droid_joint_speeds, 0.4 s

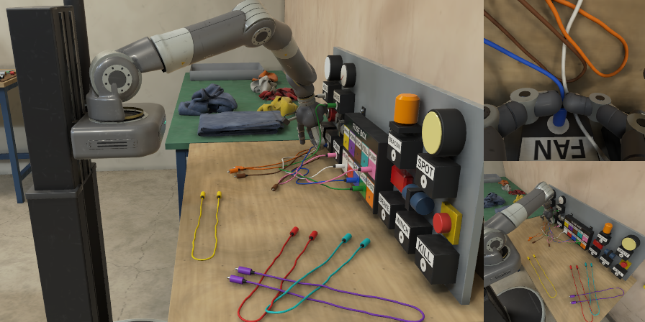R joints -14 69 41 70 -74 52 -38, 675 442 43, 26 12 -96, -10 99 10, 0, tips 0 -15 159, 30 94 177, 0 9 160, -30 94 177. Torso joints 797. Base. Camera 293 -1254 573, 6 95 -32, 100 -7 -1

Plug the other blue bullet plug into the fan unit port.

[-0.02, 0.06, 0.00, -0.13, 0.03, 0.05, -0.11, 1.00, 0.000, 0.007, -0.004, 0.000, 0.000, 0.000, 0.000, -0.011, -0.006, 0.000, 0.000, 0.000, 0.000, 0.000, 0.000, 0.000]
